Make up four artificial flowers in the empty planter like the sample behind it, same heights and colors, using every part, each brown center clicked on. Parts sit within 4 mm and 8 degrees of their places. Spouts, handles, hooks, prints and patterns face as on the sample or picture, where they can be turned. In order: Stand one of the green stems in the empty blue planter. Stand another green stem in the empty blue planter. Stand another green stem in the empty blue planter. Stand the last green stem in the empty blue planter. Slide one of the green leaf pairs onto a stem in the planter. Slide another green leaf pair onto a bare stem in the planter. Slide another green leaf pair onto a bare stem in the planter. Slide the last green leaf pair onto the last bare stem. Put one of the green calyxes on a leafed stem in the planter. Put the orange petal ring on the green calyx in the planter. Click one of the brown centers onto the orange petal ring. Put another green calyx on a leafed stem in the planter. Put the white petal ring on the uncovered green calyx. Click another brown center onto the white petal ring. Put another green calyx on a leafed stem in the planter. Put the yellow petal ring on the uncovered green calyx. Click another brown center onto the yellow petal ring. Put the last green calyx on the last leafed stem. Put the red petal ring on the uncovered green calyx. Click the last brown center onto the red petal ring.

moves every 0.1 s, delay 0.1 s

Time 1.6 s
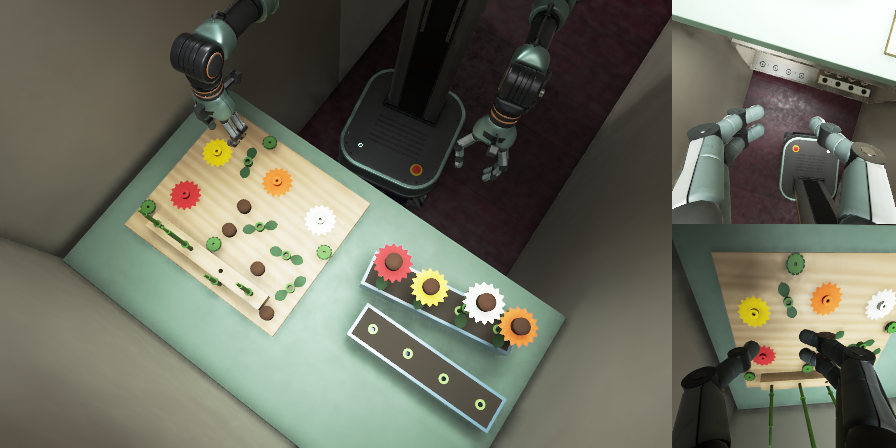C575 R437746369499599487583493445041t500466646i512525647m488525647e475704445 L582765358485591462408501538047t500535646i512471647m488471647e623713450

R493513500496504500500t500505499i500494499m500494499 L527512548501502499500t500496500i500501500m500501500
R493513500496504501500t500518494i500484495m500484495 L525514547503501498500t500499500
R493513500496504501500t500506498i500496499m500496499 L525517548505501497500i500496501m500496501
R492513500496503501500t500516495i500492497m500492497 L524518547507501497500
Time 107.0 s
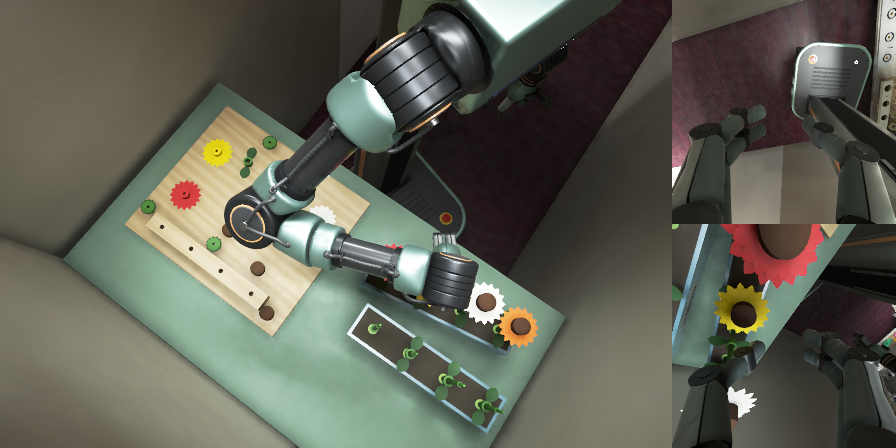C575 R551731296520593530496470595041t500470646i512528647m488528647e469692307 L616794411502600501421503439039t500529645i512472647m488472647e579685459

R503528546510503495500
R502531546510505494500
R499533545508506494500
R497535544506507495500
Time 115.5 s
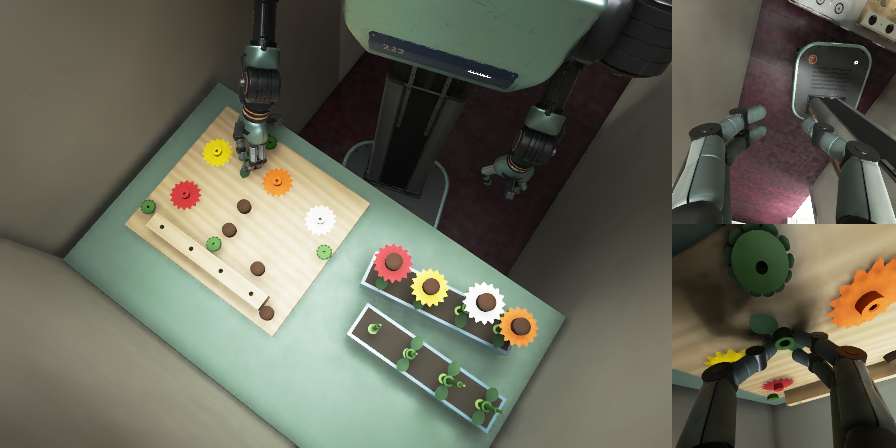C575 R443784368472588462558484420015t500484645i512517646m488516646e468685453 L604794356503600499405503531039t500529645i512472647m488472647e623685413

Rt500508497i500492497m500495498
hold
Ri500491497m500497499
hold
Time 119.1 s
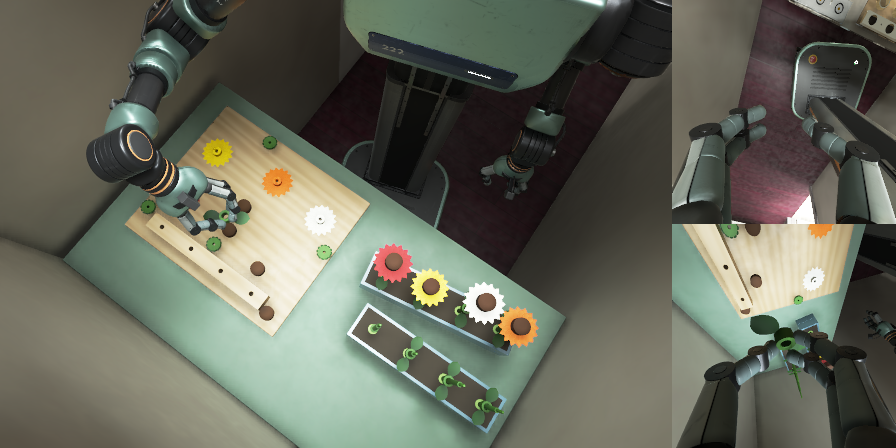C575 R448714312545588484566479572010t500486645i512517647m488510644e428692395 L604794356503600499405503531039t500529645i512472647m488472647e623685413

hold
B500500501
B499500508
B498501522
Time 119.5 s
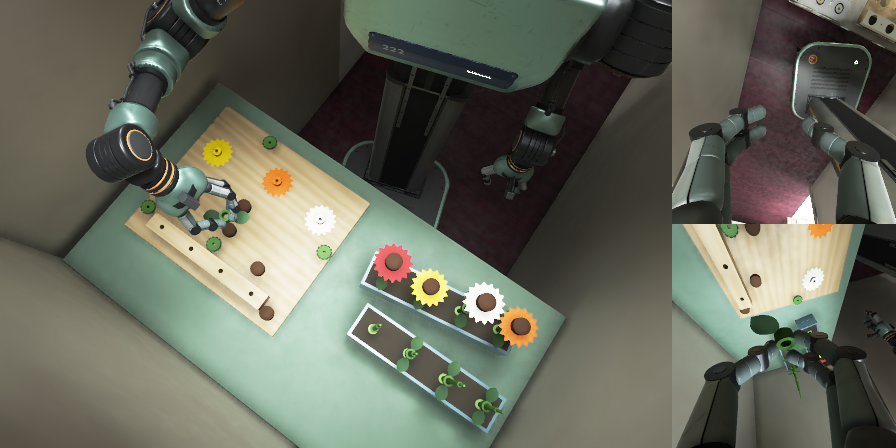C575 R448714311545588484566479572010t500486645i512517647m488510644e427691395 L604794356503600499405503531039t500529645i512472647m488472647e623685414

B497501539
B496501554
B495501565
B495501571
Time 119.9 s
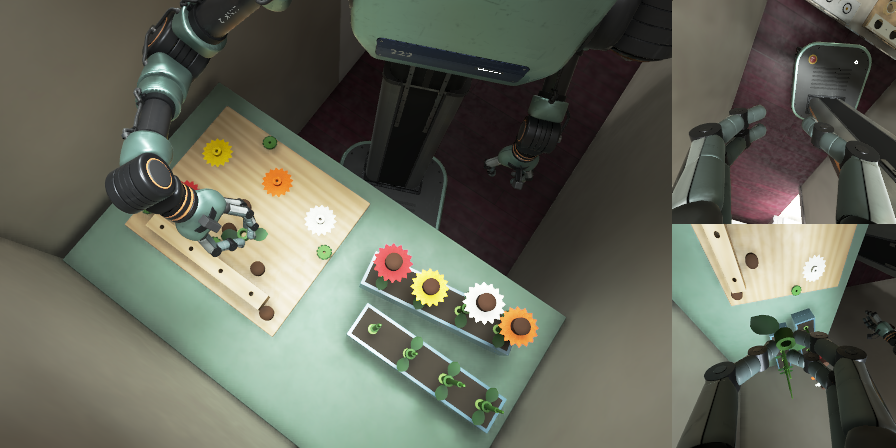C575 R459714301547588490557479580010t500486645i512517647m488510644e428691384 L609794364503600499402503519039t500529645i512472647m488472647e621685422

B495501571
B495501569
B495501564
B496501553
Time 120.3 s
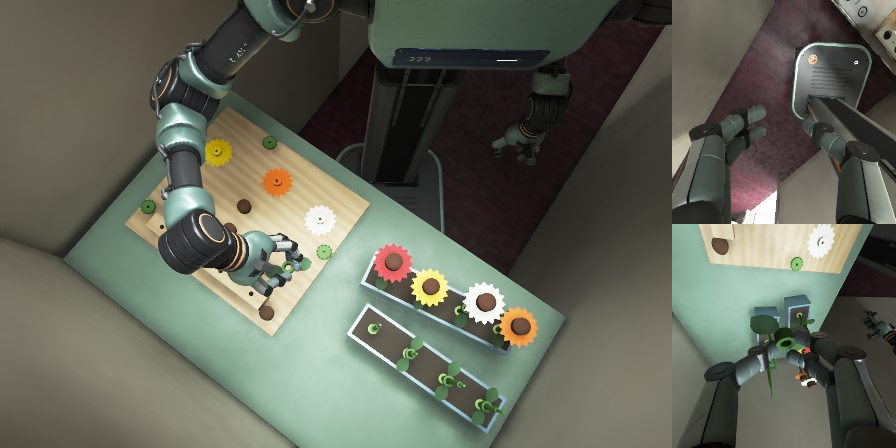C575 R480714286548588500539479590010t500486645i512517647m488510644e433691361 L614794379503600500400503498039t500529645i512472647m488472647e614685438

B497501540
B498500523
Ri500490496 B499500511
B501499512
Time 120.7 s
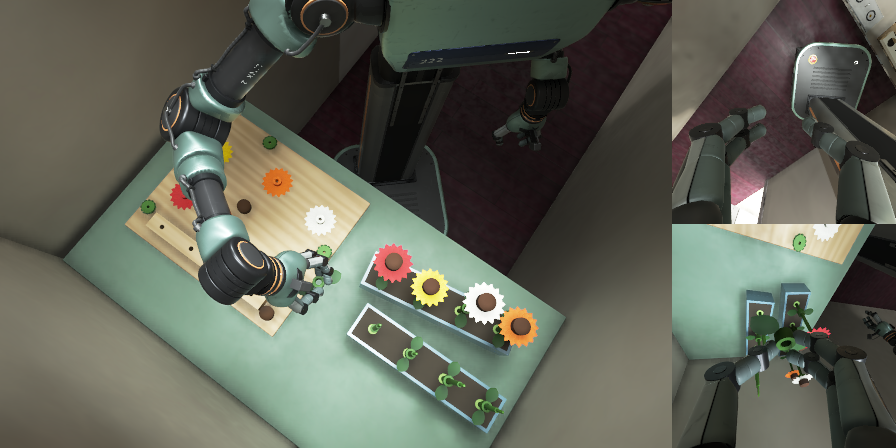C575 R492714281547588505530479593010t500486645i512517646m488510644e438692348 L615794387503600500401503488039t500529645i512472647m488472647e608685447

B502498526
B502496543
B502495557
B502495567
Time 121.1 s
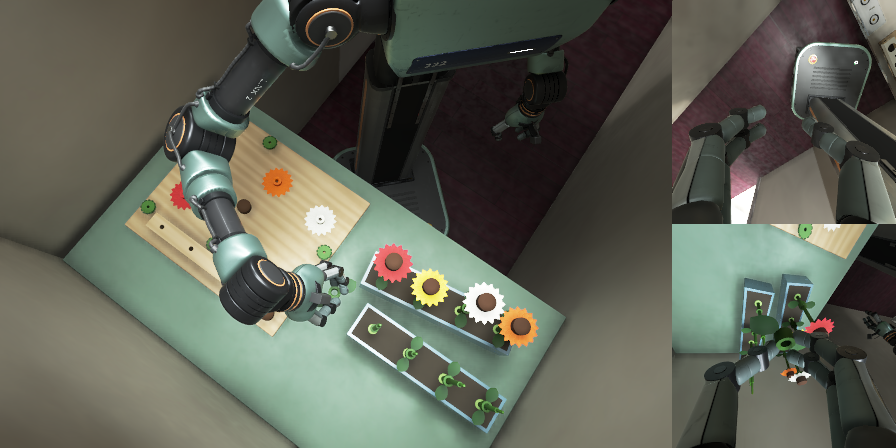C575 R501714275547588509521479596010t500486645i512517646m488510644e441691339 L614794392503600500402503479039t500529645i512472647m488472647e603685450

B503495571
B503494571
B503494568
B502495561
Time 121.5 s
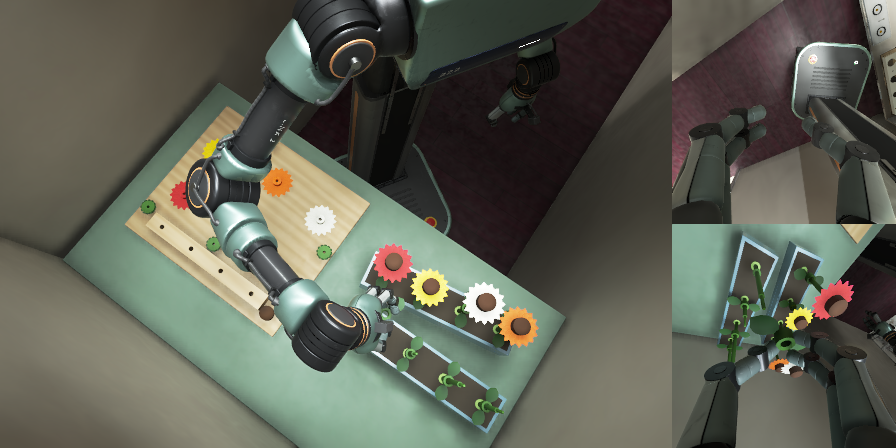C575 R524714266544588518501479598010t500486645i512517646m488510644e452691317 L611794404503600501409503459039t500529645i512472647m488472647e588685458

B502497549
B501497535
B501499518
hold
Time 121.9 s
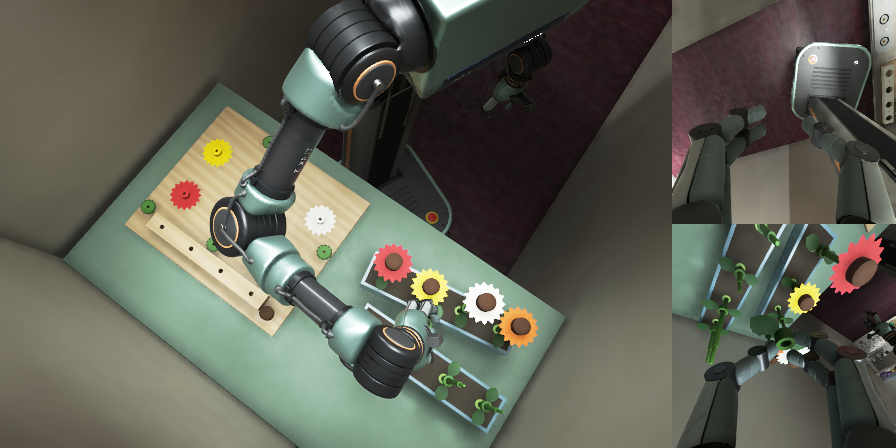C575 R540714263541588524488479597010t500486645i512517646m488510644e463692302 L608794411503600501415503448039t500529645i512472647m488472647e577685462

hold
hold
hold
R493504500500498500500
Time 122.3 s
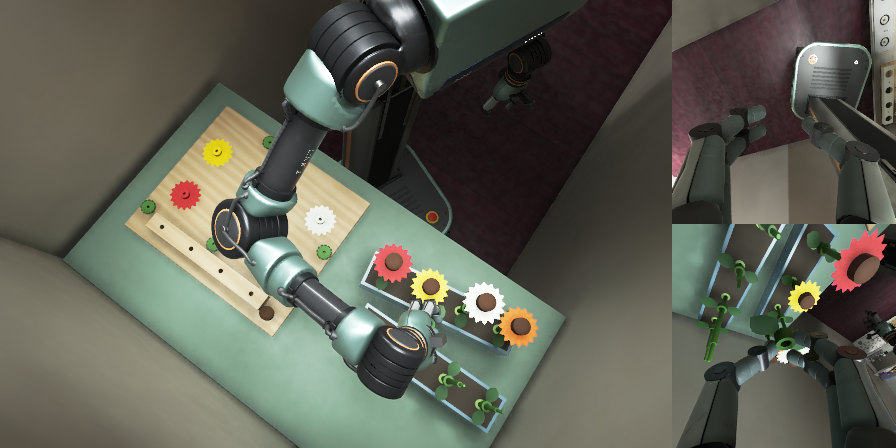C575 R540714263541588524488479597010t500486645i512517646m488510644e464691301 L608794411503600501415503447039t500529645i512472647m488472647e576685463

R485509499500495500500
R475515498500492500500
R468518497500490500500
R469517497500490500500
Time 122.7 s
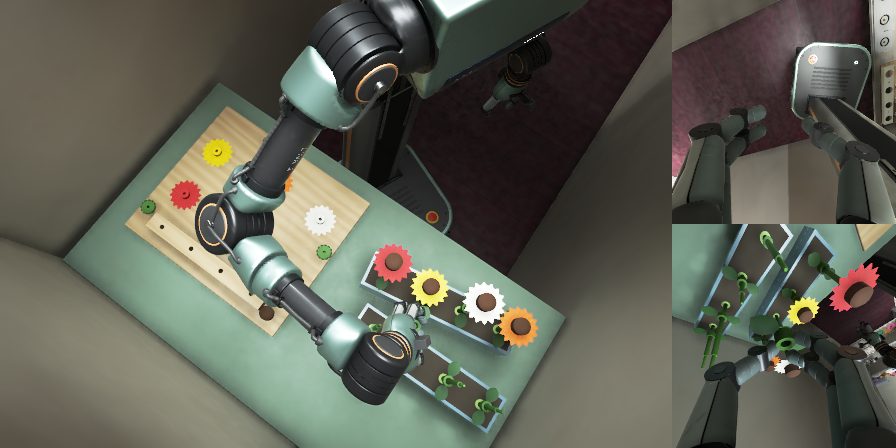C575 R533718262539588527480479596010t500486645i512517646m488510644e458688302 L608794411503600501415503447039t500529645i512472647m488472647e576685462

R475514498500491501500
R484510499500494501500
R490506499
R496503500500499500500
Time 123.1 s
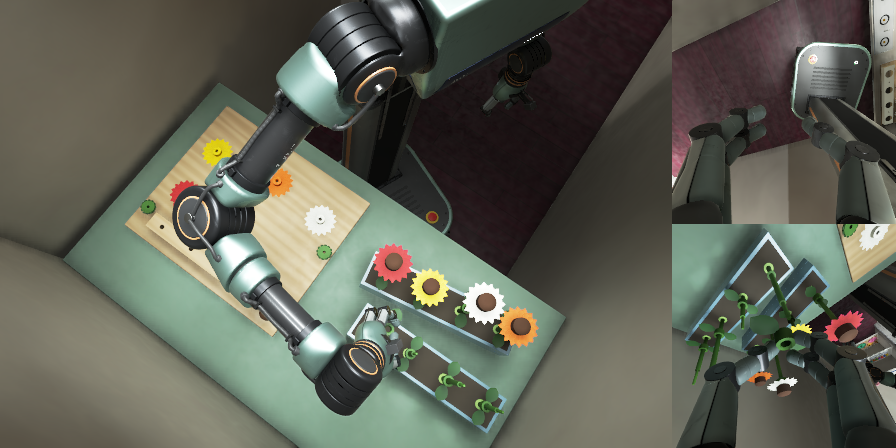C575 R523723261536588531470479593010t500486645i512517646m488510644e452682303 L608794411503600501415503447039t500529645i512472647m488472647e576685462

hold
hold
hold
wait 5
R497503505500501500500
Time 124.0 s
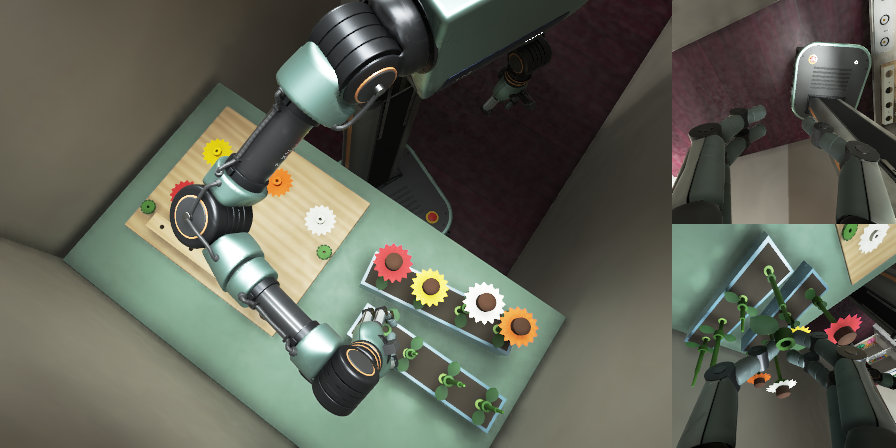C575 R522723261535588532469479593010t500486645i512517646m488510644e451681303 L608794411503600501415503447039t500529645i512472647m488472647e576685462

R494505508500502500500
R495507507
R499510503
R501515501
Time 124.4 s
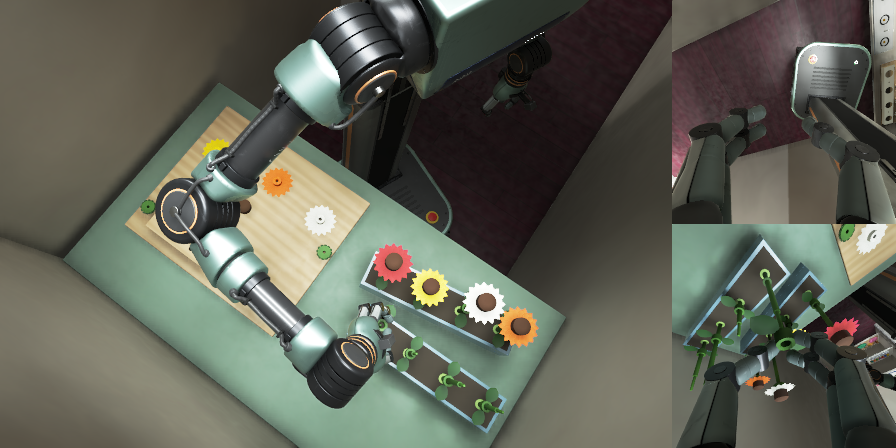C575 R520725263536588531471479593010t500486645i512517646m488510644e447676304 L608794411503600501415503447039t500529645i512472647m488472647e576685462

R501518500
R500520500
R500520500
R500519500
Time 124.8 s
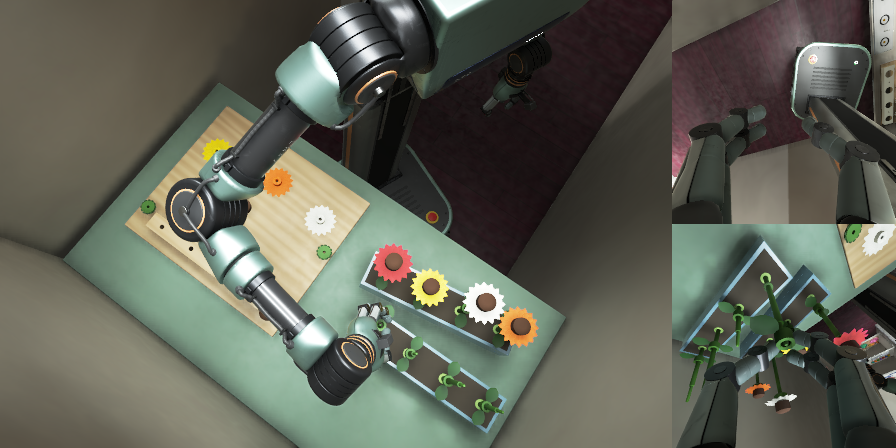C575 R521732263536588531471479593010t500486645i512517646m488510644e449682306 L608794411503600501415503447039t500529645i512472647m488472647e576685462

R501520500
R501529500t500505498
R500540501
R500546501
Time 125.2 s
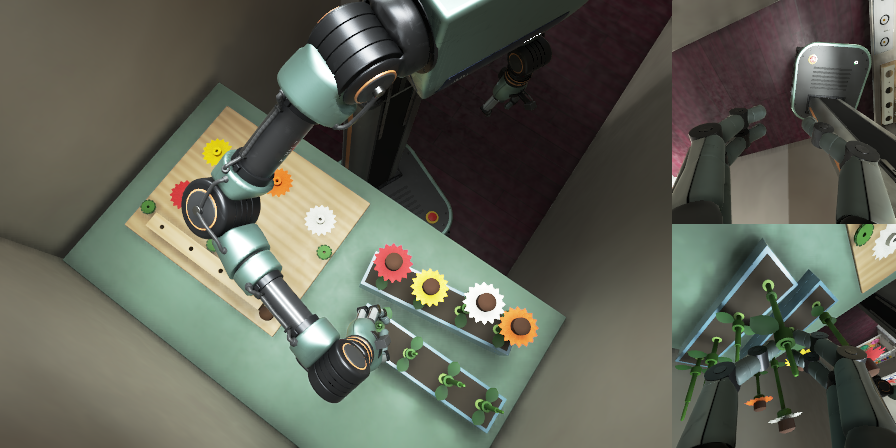C575 R521741263536588531471479593010t500486645i512517646m488510644e454689310 L608794411503600501415503447039t500529645i512472647m488472647e576685462

R500544500
R501531500
R500517500
hold
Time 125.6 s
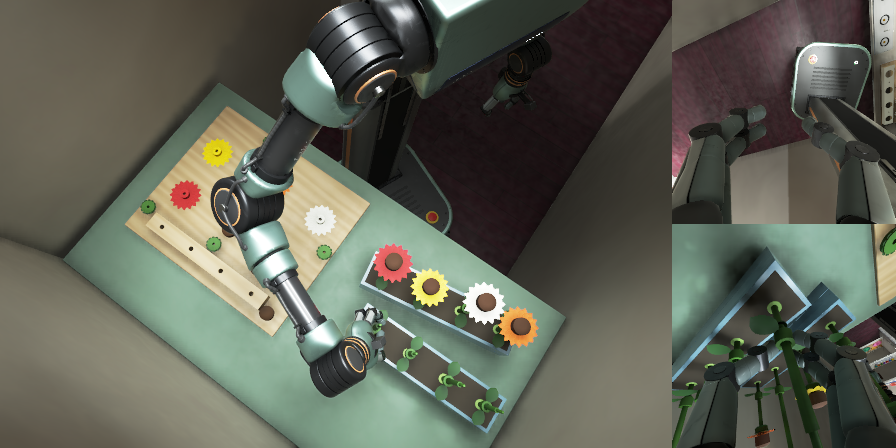C575 R521758264536588532471479593010t500486645i512517646m488510644e462698314 L608794411503600501415503447039t500529645i512472647m488472647e576685462

R500502501
hold
hold
R500502500t500504499i500493498
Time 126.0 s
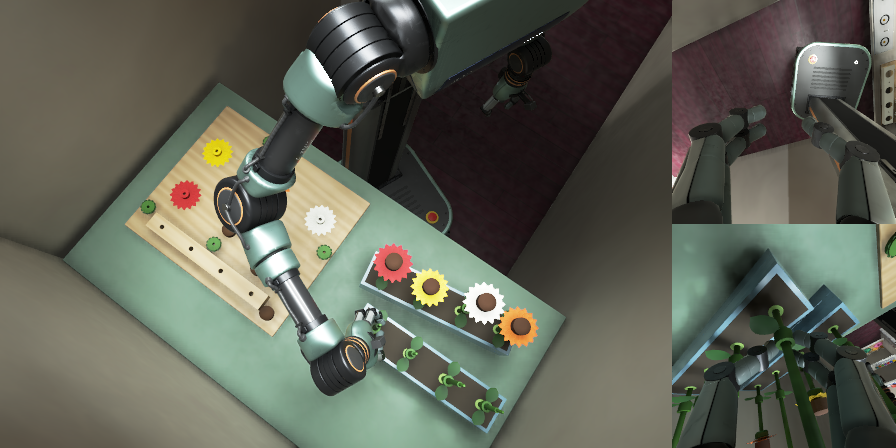C575 R521759264536588531471479593010t500486645i512517646m488510644e462699315 L608794411503600501415503447039t500529645i512472647m488472647e576685462

Rt500501499i500497499
Rt500499500i500501500m500501500
Rt500498500i500502500m500502500
Rt500497500i500503500m500504500
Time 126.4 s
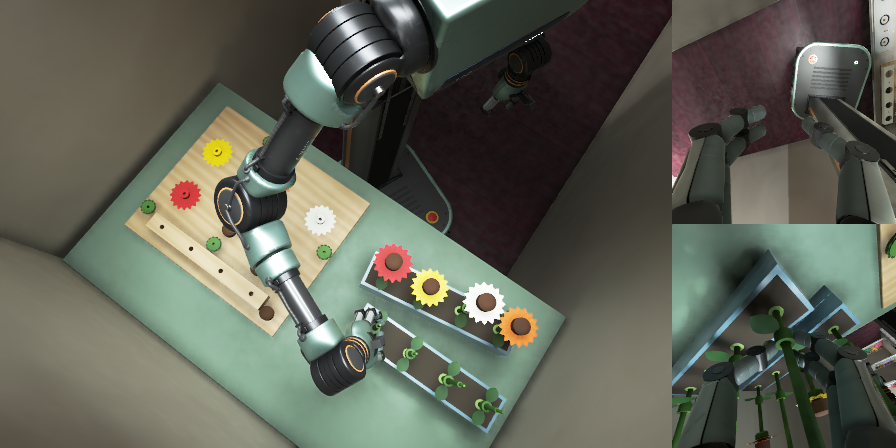C575 R521760264536588531471479593012t500484645i512518646m488510644e462699315 L608794411503600501415503447039t500529645i512472647m488472647e576685462

R500500500t500496500i500504500m500505500
R496493499t500487500i500512500m500515501
R490486498500501500500t500485500i500513500m500518502
R480484500499504501500i500509500m500515502
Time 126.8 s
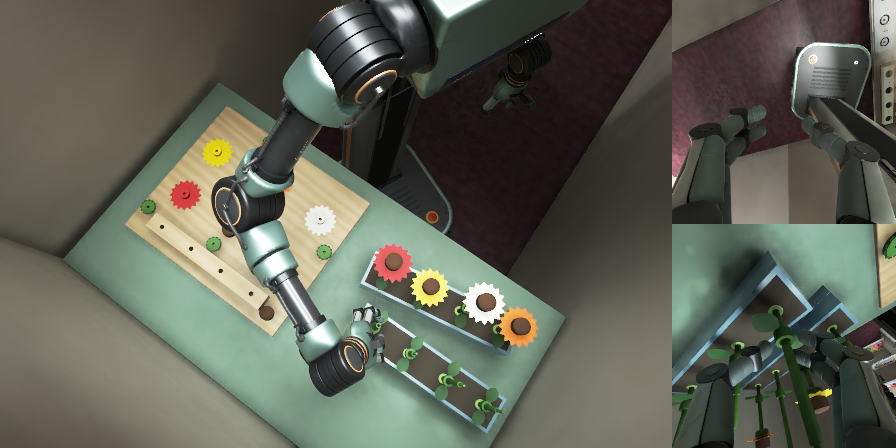C575 R519758263536588531471479593030t500476645i512526646m488520645e461698314 L608794411503600501415503447039t500529645i512472647m488472647e576685462

R472488503499507502500t500494500
R464498508498511502500
R460508512498513503500m500502500
R466514513499511503500
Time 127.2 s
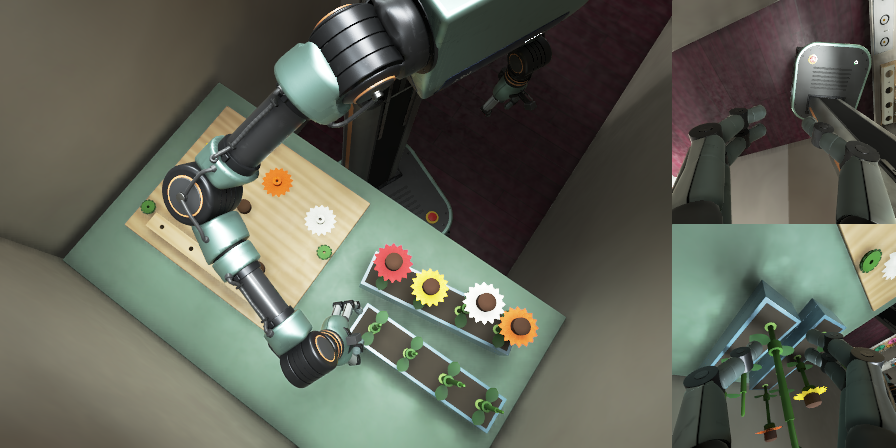C575 R507754265537590524483481597047t500467645i512532646m488531646e446683314 L608794411503600501415503447039t500529645i512472647m488472647e576685462

R477514510499508502500
R489509505499505501500
hold
hold
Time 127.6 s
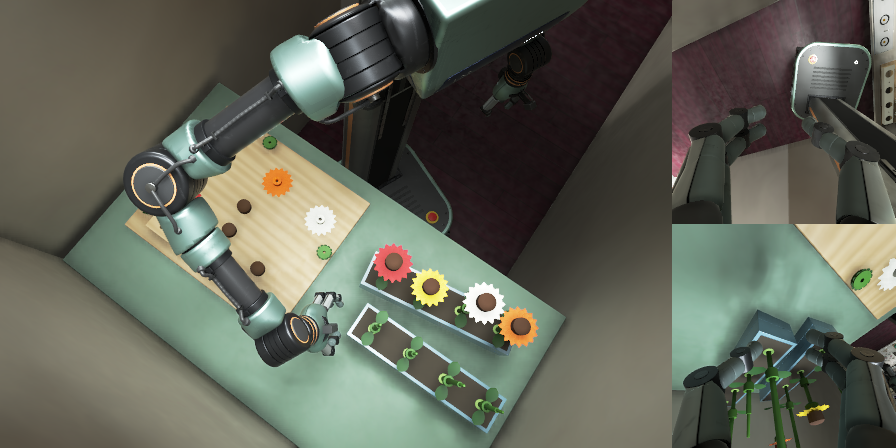C575 R498759268537591519494482598048t500467645i512532646m488532646e437669314 L608794411503600501415503447039t500529645i512472647m488472647e576685462

R501501500
hold
R501496500e500496500 L500496500e500495500
R501489500e500488500 L500489500e500487500
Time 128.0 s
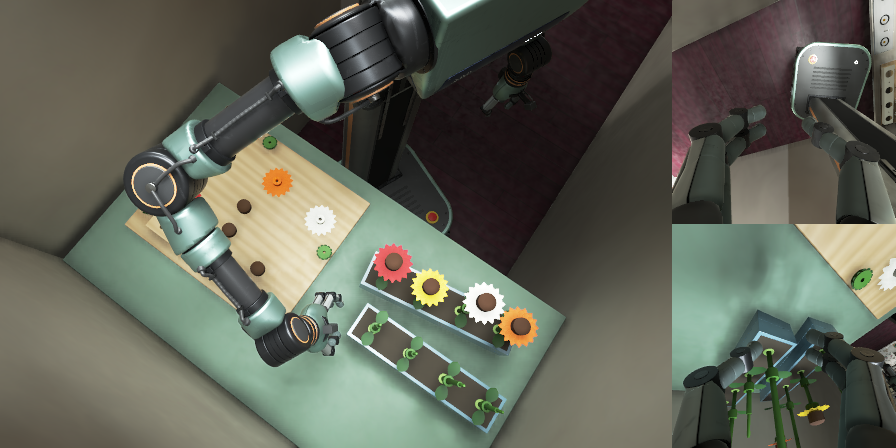C575 R498759268537591519494482598048t500467645i512532646m488532646e437669314 L608794411503600501415503447039t500529645i512472647m488472647e576685462

R500485500e500484500 L500485501e500483500
R500487501e500486500 L501488501e500485500
L501495500
hold
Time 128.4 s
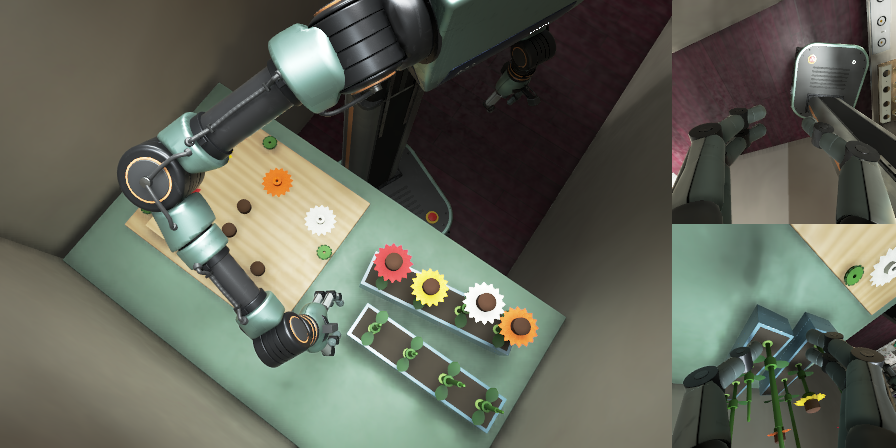C575 R498753268537591519494482598048t500467645i512532646m488532646e437663314 L608788411503600501415503447039t500529645i512472647m488472647e576679462

L500501500
hold
hold
B500500499
B502503490
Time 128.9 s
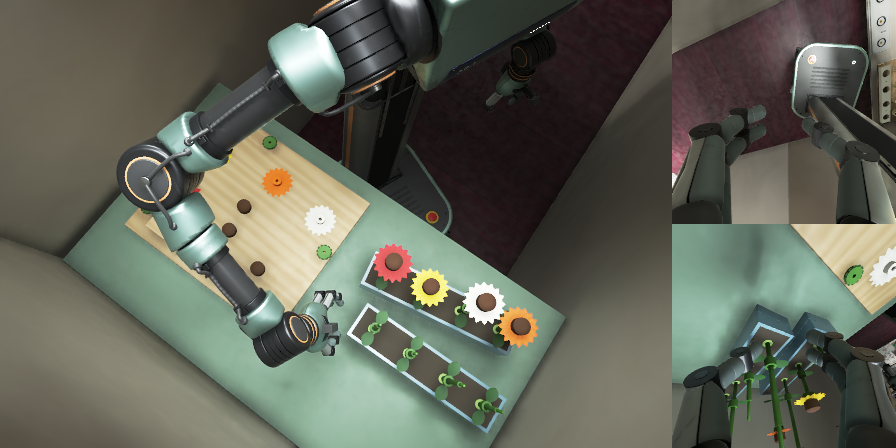C575 R498753268537591519494482598048t500467645i512532646m488532646e437663314 L608788411503600501415503447039t500529645i512472647m488472647e576679462

B506508473
R501500500 B510513454
B513516443
B514517438
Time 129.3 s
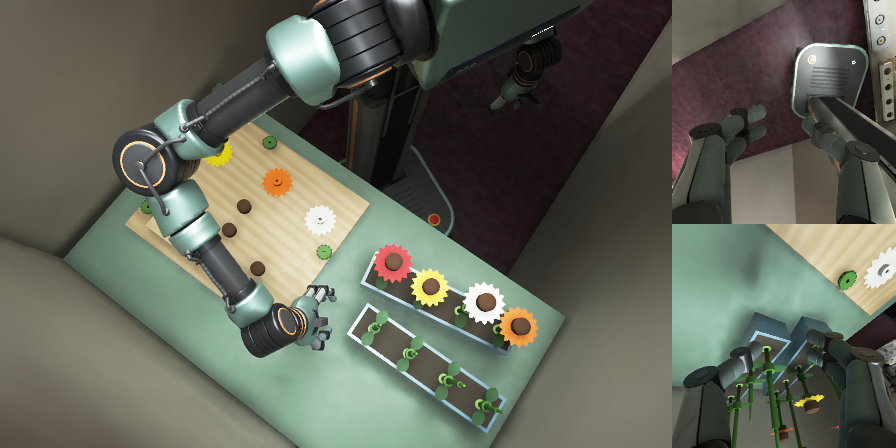C575 R493753272538591517501482598048t500467645i512532646m488532646e435663322 L612788406503600501411503454039t500529645i512472647m488472647e585679460

B513516443
B510513454
B506508471
hold
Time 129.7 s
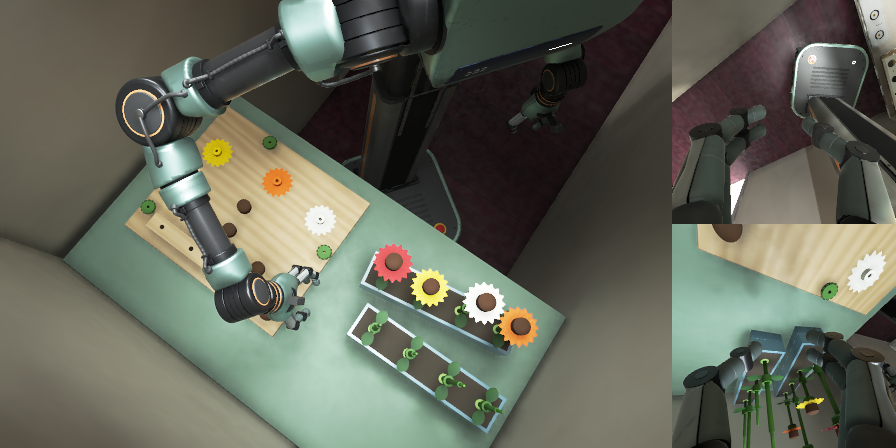C575 R483752280540591510517482597048t500467645i512532646m488532646e434663340 L623788393503600501405503469039t500529645i512472647m488472647e604679451

hold
hold
hold
hold
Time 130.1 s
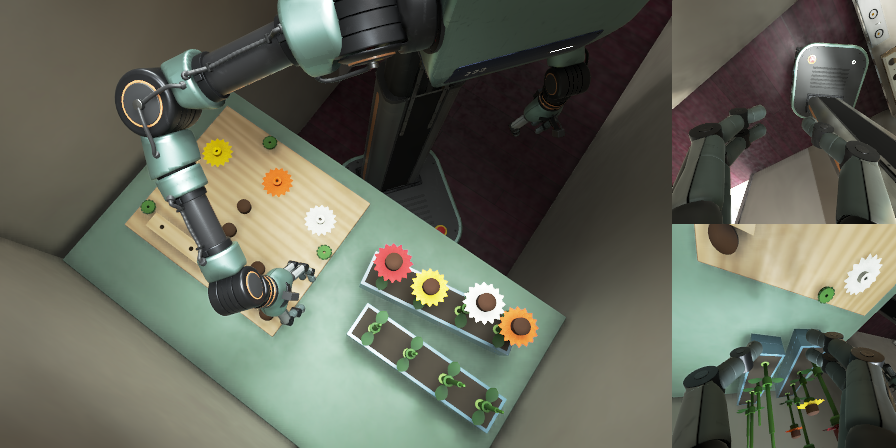C575 R481753282540591510519482596048t500467645i512532646m488532646e434663342 L623788392503600501404503471039t500529645i512472647m488472647e606679450

hold
hold
hold
R489503498500504501500
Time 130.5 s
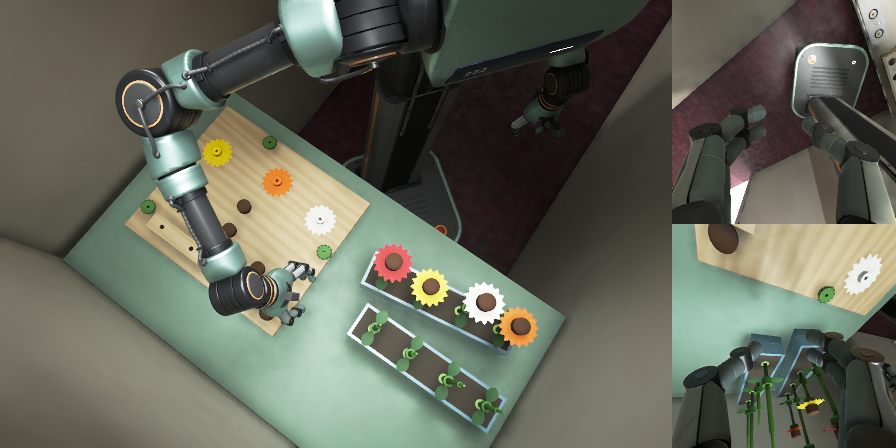C575 R482753282540591510519482596048t500467645i512532646m488532646e434663342 L624788392503600500404503471039t500529645i512472647m488472647e606679450

R477505495500508502500
R462507492501512502500
R452509490501516503500
R446510490501518504500
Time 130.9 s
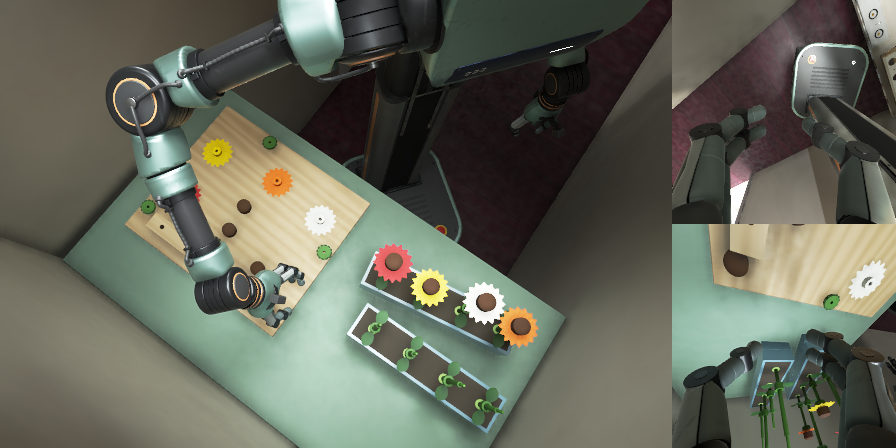C575 R473754280539592506529482594048t500467645i512532646m488532646e432657340 L624788392503600500404503471039t500529645i512472647m488472647e606679450

R446509492501517504500
R446508494501516505500
R445507497502516505500
R445506501502517505500
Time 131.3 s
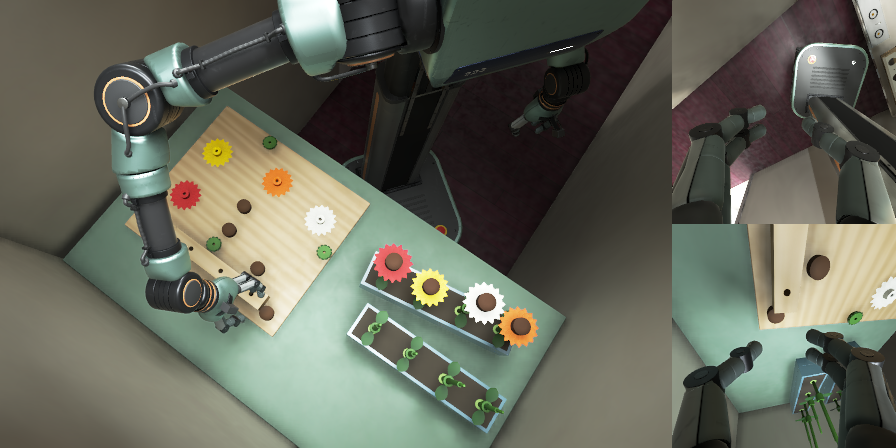C575 R450758276534594498552482583048t500467645i512532646m488532646e431653338 L623788392503600500404503471039t500529645i512472647m488472647e606679450

R446506506502516504500
R446505511503515505500
R448504515503515505500
R450503521503515505500
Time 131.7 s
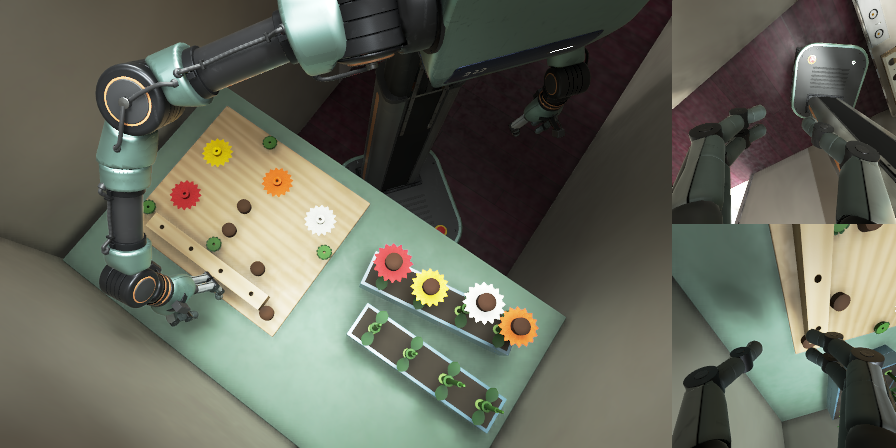C575 R426760278528596494571483568048t500467645i512532646m488532646e431654339 L623788392503600500404503471039t500529645i512472647m488472647e606679450

R451503527503514505500
R454503533503514505500
R460503537503513505500
R463504541503513505500
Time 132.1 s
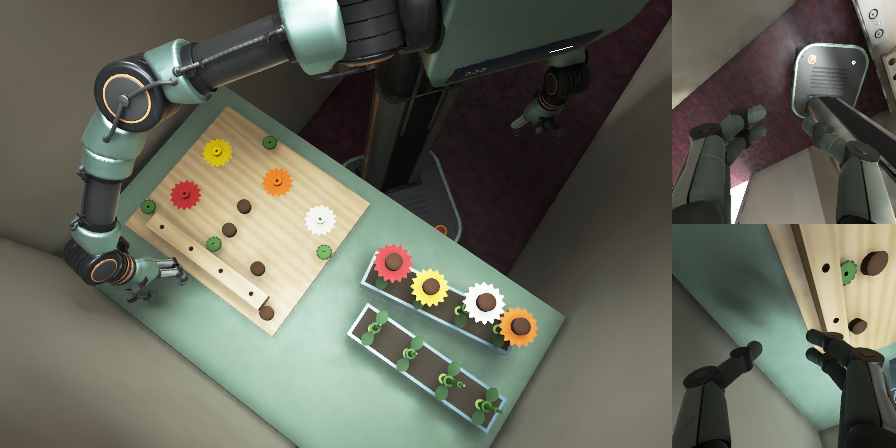C575 R405761288520598493585486551048t500467645i512532646m488532646e430653341 L623788392503600500404503471039t500529645i512472647m488472647e606679450

R467506544503513504500
R473508547502513504500
R477511549502512504500
R481515551503512504500
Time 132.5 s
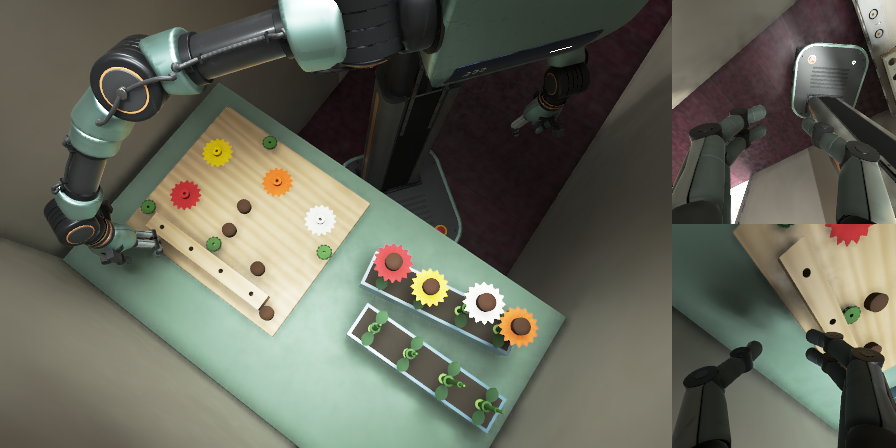C575 R391763307513599494594490533048t500467645i512532646m488532646e429651345 L623788392503600500404503471039t500529645i512472647m488472647e606679450

R486520551503512504500
R492524548502511504500
R496527543502510504500
R500524531502508503500
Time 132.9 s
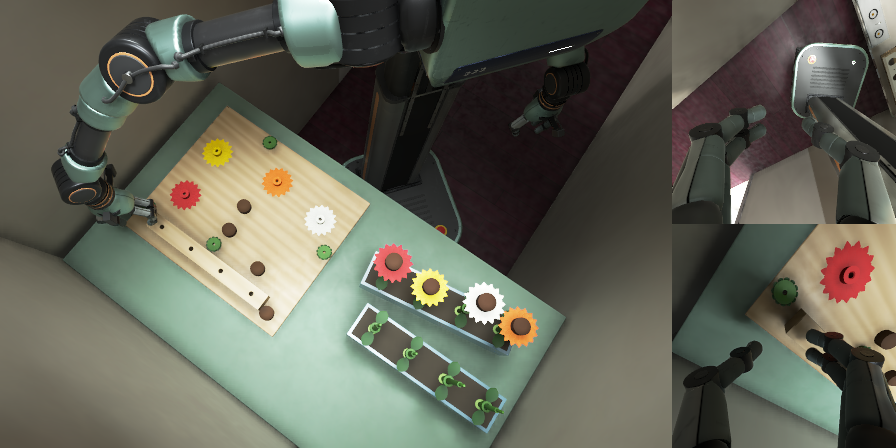C575 R384770328507600495598494516048t500467645i512532646m488532646e430656355 L623788392503600500404503471039t500529645i512472647m488472647e606679450

R502518519501505502500
R501510509501502502500
R501506505501501501500
R501503501
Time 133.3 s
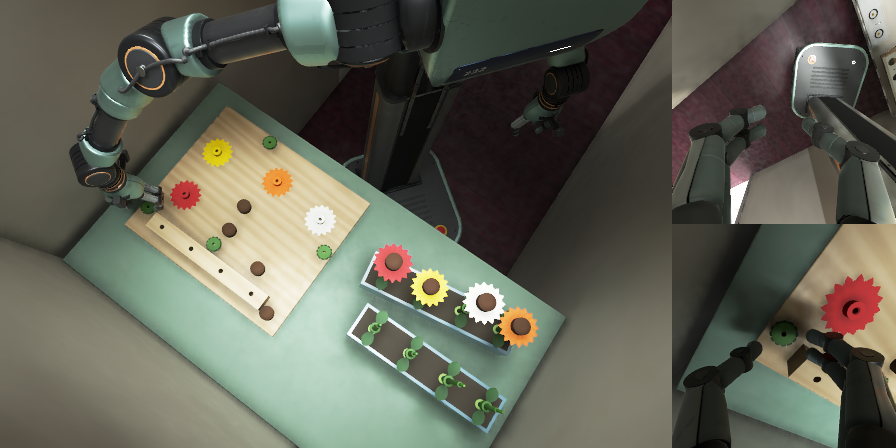C575 R384778338503600497600497508048t500467645i512532646m488532646e433662360 L623788392503600500404503471039t500529645i512472647m488472647e606679450

hold
hold
R500509500t500504500i500496500m500496500
R500517500499500501500i500495500m500495500
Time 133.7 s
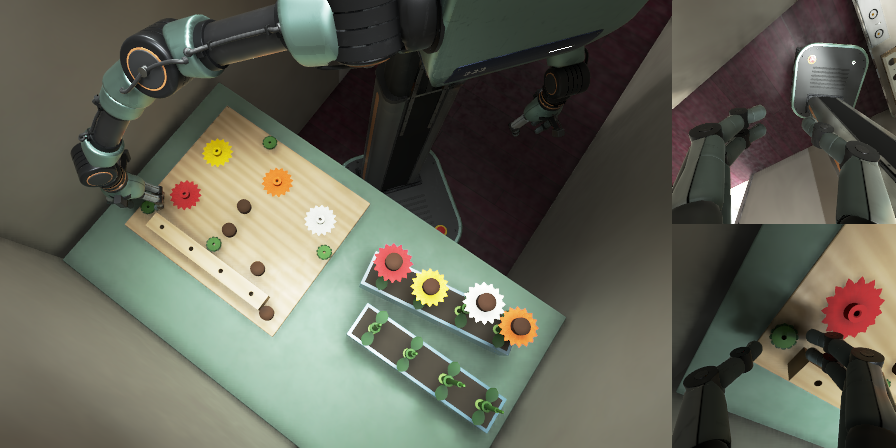C575 R384778338503600497600497508048t500467645i512532646m488532646e433663360 L623788392503600500404503471039t500529645i512472647m488472647e606679450

R500518500t500504500
R500511500t500504500i500495500m500495500
R501506500t500504500i500495500m500495500
R501502500501500500500t500504500i500495500m500495500
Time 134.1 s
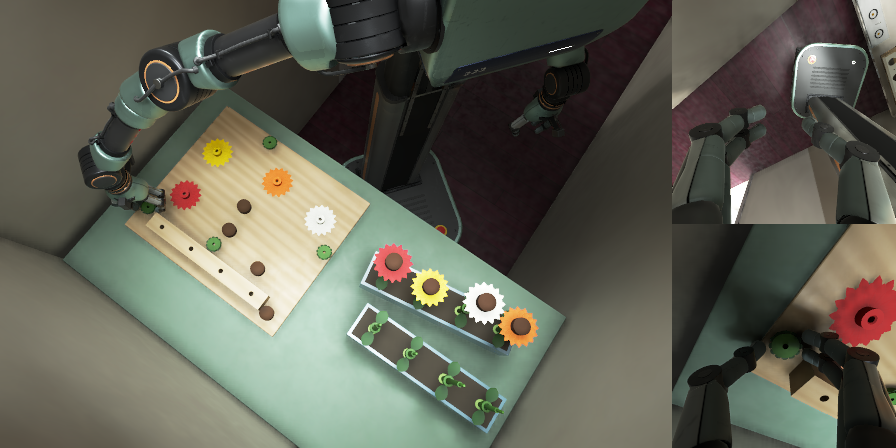C575 R384784338502600496600498508038t500472645i512527646m488527646e438672358 L623788392503600500404503471039t500529645i512472647m488472647e606679450

R501501500t500504500i500495500m500495500
Rt500504500i500495500m500495500
Rt500504500i500495500m500496500
Rt500504500i500495500m500495500
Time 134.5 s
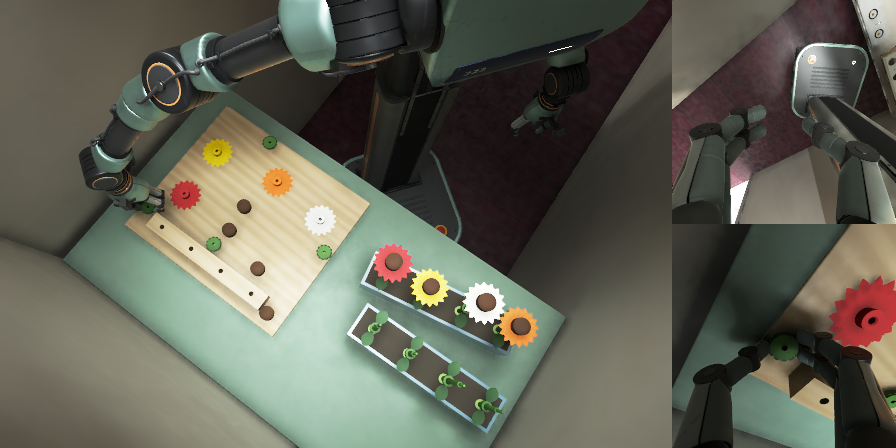C575 R384785339502600497600498508027t500477645i512521646m488521646e438672357 L623788392503600500404503471039t500529645i512472647m488472647e606679450

Rt500499500i500495500m500501500
Rt500502499i500499499m500498499
R499499500t500506498i500497499m500496499
R499490499t500507498i500498499m500496499
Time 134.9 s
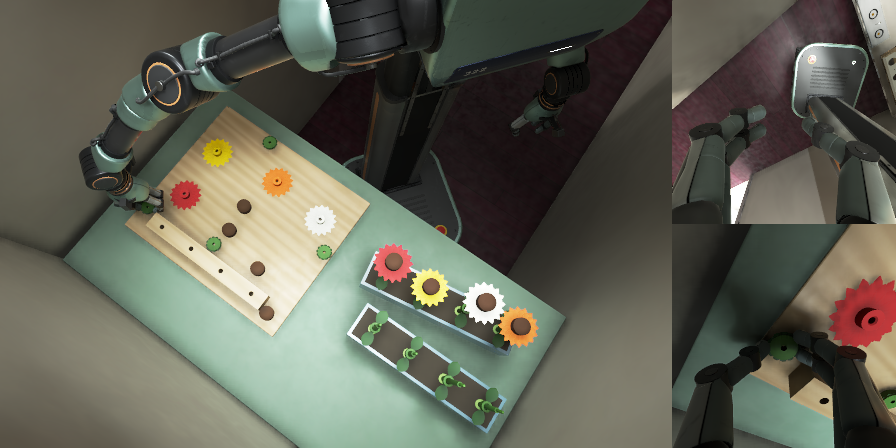C575 R384784339502600497600498508025t500477646i512518647m488520647e438672357 L624788392503600500404503471039t500529645i512472647m488472647e606679450

R499479498t500505499m500497499
R499472492
R499471481m500496499
R504478466
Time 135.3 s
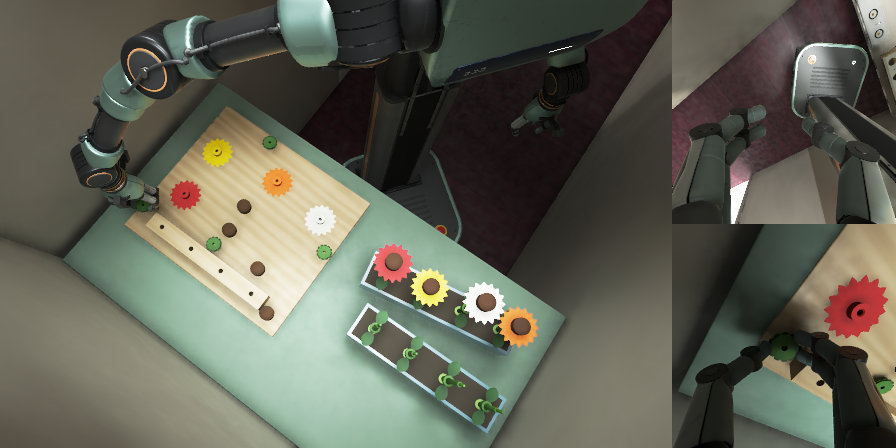C575 R383777337502600497600498508023t500478645i512518647m488520646e432661359 L623788392503600500404503471039t500529645i512472647m488472647e606679450

R511485454i500497499
R518490448501500499500t500505499m500495499
R523493449i500497499
R527495450
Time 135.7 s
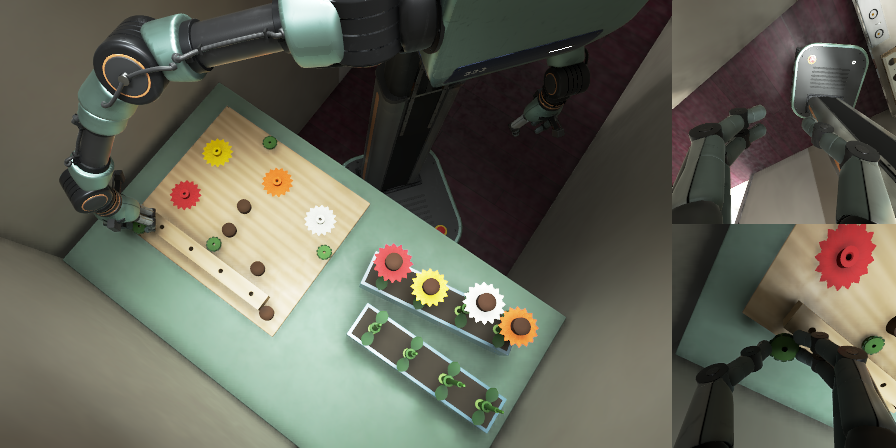C575 R387769320503600498600498508023t500479645i512518646m488520647e429652351 L623788392503600500404503471039t500529645i512472647m488472647e606679450

R528496453
R531496454t500505498
R534496454
R535496457m500494498
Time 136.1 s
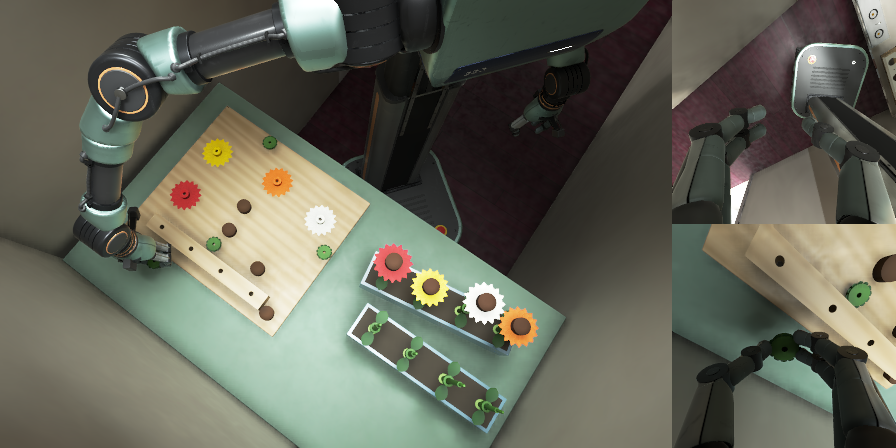C575 R399767300503600498600497508023t500479645i512518646m488520647e429650343 L623788392503600500404503471039t500529645i512472647m488472647e606679450

R537495457
R539494460t500506498i500496499
R541494461501500499500
R542494464
